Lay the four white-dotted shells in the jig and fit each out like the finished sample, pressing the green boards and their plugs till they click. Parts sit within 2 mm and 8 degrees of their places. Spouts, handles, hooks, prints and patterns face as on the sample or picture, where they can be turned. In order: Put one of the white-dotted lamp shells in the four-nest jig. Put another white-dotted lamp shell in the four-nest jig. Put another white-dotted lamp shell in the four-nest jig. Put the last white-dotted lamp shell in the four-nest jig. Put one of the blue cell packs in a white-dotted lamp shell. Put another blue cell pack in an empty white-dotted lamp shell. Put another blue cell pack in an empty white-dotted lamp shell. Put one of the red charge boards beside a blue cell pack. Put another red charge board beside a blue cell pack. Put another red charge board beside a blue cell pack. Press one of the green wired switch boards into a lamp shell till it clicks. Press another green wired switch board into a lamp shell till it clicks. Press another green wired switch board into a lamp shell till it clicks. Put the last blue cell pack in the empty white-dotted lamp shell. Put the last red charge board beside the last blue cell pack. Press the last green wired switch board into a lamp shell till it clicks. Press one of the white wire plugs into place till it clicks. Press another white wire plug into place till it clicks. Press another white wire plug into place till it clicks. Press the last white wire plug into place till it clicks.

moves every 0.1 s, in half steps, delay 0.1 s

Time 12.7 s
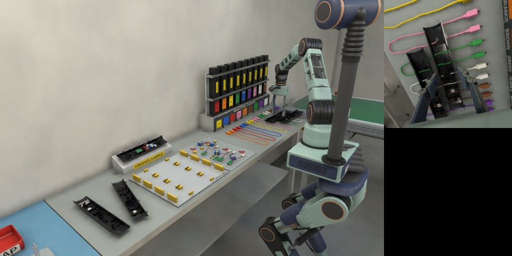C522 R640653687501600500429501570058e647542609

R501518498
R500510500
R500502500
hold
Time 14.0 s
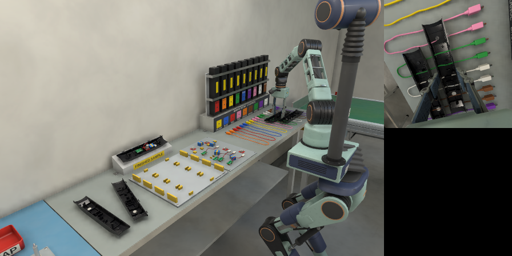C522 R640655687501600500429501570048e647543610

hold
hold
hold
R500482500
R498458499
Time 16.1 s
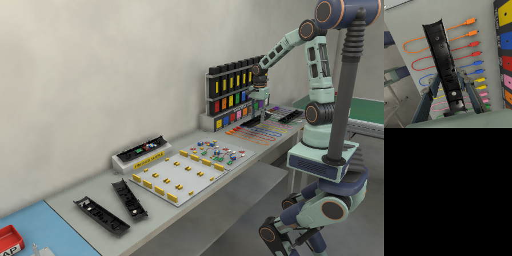C522 R588640626501600501428500570048e632518569

R426502413497498501500
R426502413
R425502415
R425502415
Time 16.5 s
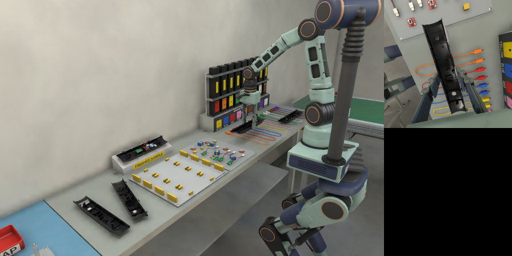C522 R572640608501600500428500569048e628517565

R426502413
R425500415
R425502415
R427502416
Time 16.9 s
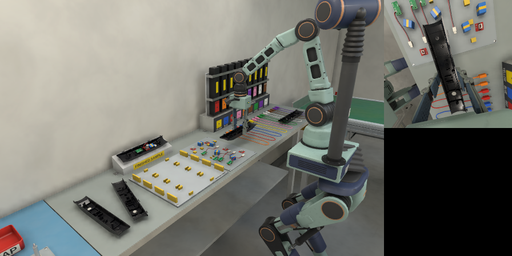C522 R556640588501600500428501569048e622518564

R427502416
R425500415
R425502415
R425502415
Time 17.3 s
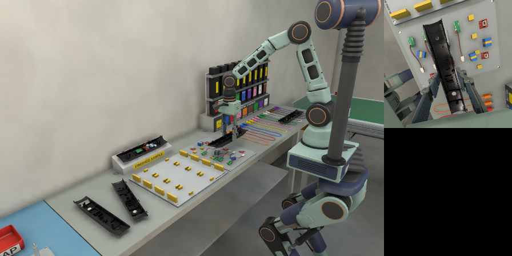C522 R540641570501600500428501569048e612521564

R425502415
R425502415500498500500
R425500415
R425502415
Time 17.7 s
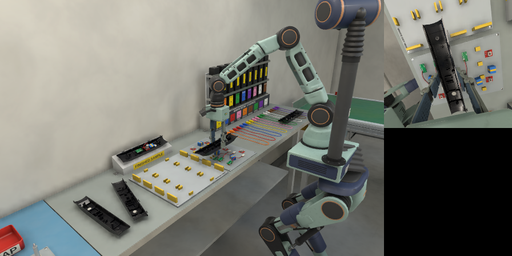C522 R524641551502600501427501568048e598527562

R426502413
R425502415
R424502414
R425502415
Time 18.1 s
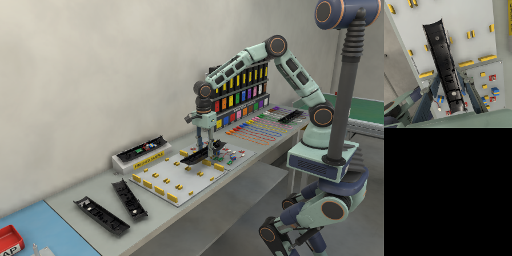C522 R508642532502600501427501568048e583537555

R425502415
R427502416
R436502425
R448500440
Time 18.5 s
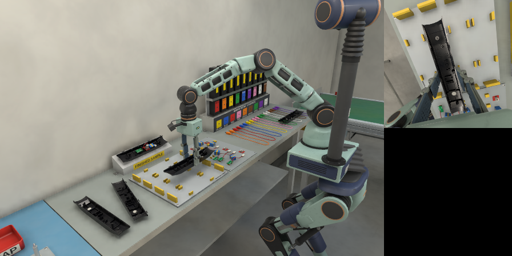C522 R492642514502600501427501568048e570550545

R464498461
R481500481
R494500494
R498500499
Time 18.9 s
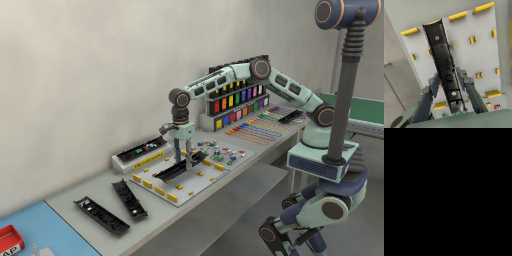C522 R487642509501600501427501568048e567555541

hold
hold
hold
R502516496499498502500
R503532495
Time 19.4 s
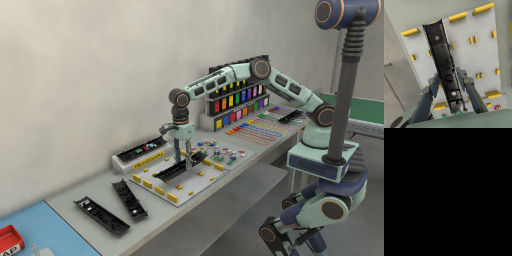C522 R487643508500600500427500568048e567555541

R504540497
R503538499
R501532498
R500522500
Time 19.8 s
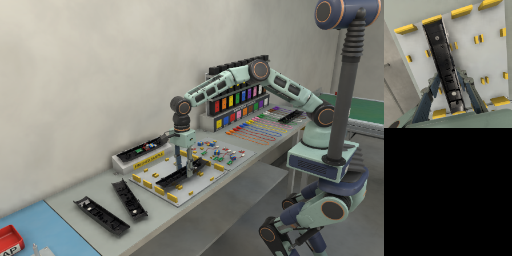C522 R488651508500600500426500568048e566557541

R500512500
R500504500
hold
hold
R500500500500500500510
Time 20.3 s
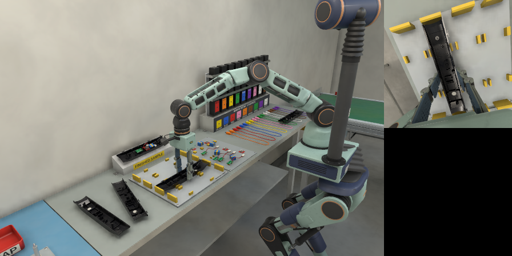C522 R488653508500600500426500568048e565557541

hold
hold
hold
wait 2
R500480500
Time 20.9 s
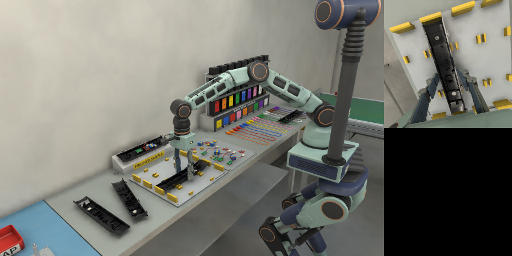C522 R488653508500600500426500568058e565557541

R504460502
R515442515
R532440533
R553454553e551438545
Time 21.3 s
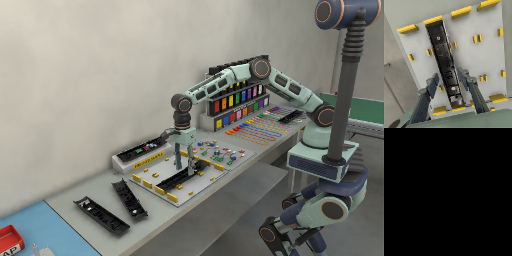C522 R490644510500600500426500568058e570550544

R568478568
R575494576
R578498578
R578500578
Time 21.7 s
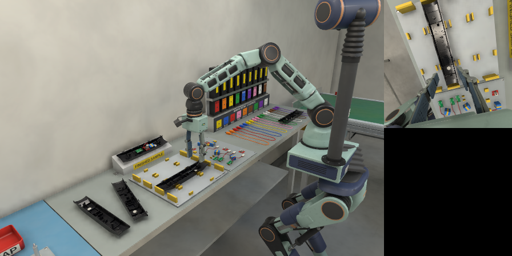C522 R505639525500600500427500568058e584536554

R577500577
R578500578
R578500578501500498510
R577500577
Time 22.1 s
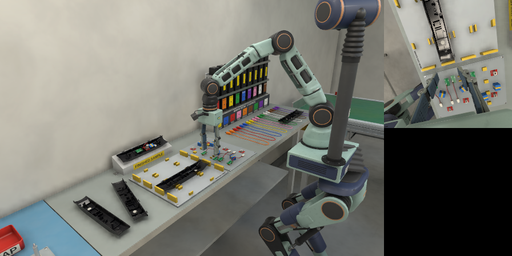C522 R522639542500600500426500568058e600526560

R575500576
R577500577
R577500577
R578500578
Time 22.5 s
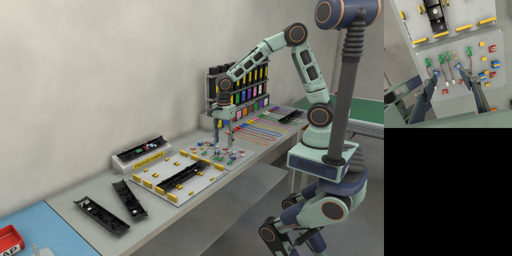C522 R538639559500600500426500568068e614520560

R577500577
R577500577
R577500577
R578500578
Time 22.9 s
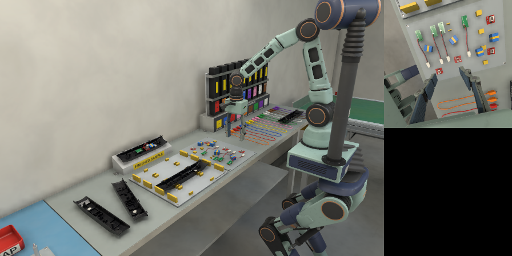C522 R555639576500600500426500568068e625517558

R577500577501502498500
R577500577
R577500577
R578500578
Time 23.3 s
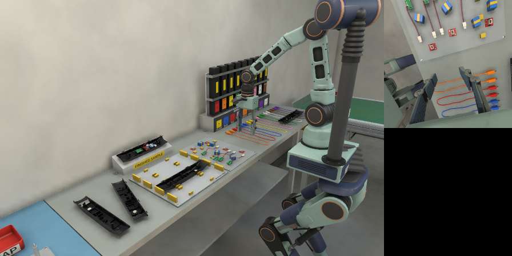C522 R572639593500600500427500568068e631516556

R577500577
R578500578
R577500577
R574500578
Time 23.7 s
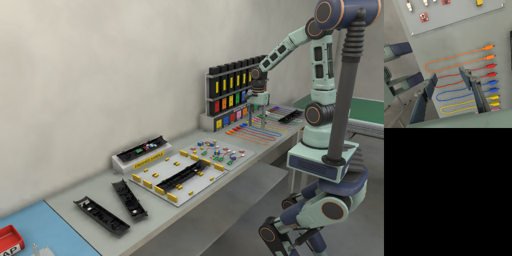C522 R589639610500600499427500568068e634516558

R576500579
R578500578
R578500578
R576500579
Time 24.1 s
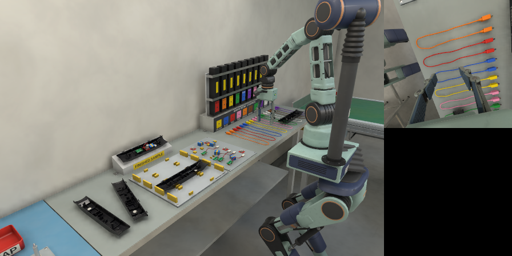C522 R606639627500600499427500568068e636517565

R577500577
R577500577
R577500577
R577500577
